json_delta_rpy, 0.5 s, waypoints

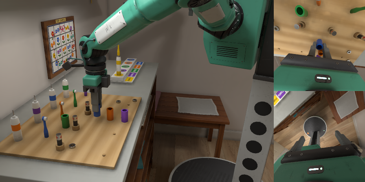R 302 -156 337, 0 0 -100, 0 -100 0, 110. L 354 591 66, 0 0 -100, 38 -93 0, 23. Base. Camera -154 1152 426, 49 -79 -38, -85 -53 2

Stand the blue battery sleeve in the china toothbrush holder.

{"right": {"position": {"x": 0.3, "y": -0.1, "z": -0.1}}, "left": {"position": {"x": 73.4, "y": -175.8, "z": 68.9}, "rotation": {"roll": 0.0, "pitch": -0.1, "yaw": 0.0}, "grip": 0.15}, "base": {"forward": -0.2, "left": 0.1, "turn_left": 0.0}}
